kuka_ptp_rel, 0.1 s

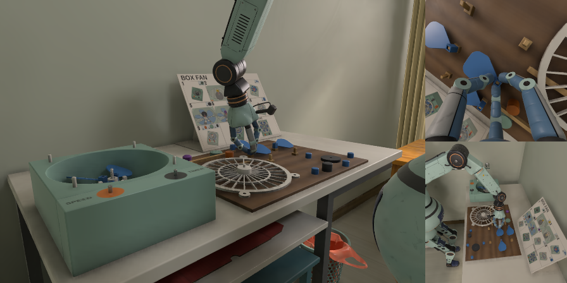R joints 8 50 89 -33 38 -71, 537 -168 37, -1 -34 -94, 1 94 -34, 13, tips 0 -13 147, 12 7 148, -13 7 147. Torso joints 305. Base. Camera -65 481 255, 75 -62 -22, -64 -77 -2

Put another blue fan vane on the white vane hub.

GRIP(9.0)
SET_thumb({thumb_x 0.0, thumb_y 1.4, thumb_z 0.1})
